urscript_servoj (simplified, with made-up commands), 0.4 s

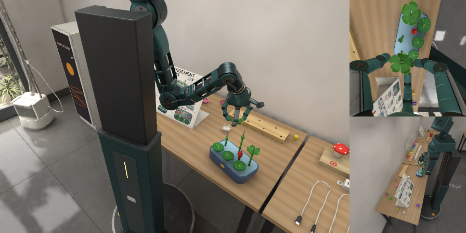R joints 86 9 124 26 -100 151, 150 -352 245, 0 0 -100, -71 70 0, 50, tips 0 -52 152, 21 12 152, -20 12 153. Torso joints 820. Base. Camera -655 -447 845, 72 34 -61, 43 -90 1
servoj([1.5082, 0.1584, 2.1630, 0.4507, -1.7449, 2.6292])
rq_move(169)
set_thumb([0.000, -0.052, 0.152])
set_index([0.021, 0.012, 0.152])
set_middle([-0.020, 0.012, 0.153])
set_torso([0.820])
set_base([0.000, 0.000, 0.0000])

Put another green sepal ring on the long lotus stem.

servoj([1.5040, 0.2681, 2.0583, 0.4073, -1.7279, 2.6768])
rq_move(195)
set_thumb([0.000, -0.048, 0.152])
set_index([0.018, 0.011, 0.151])
set_middle([-0.016, 0.010, 0.151])
set_base([0.000, 0.000, -0.0002])
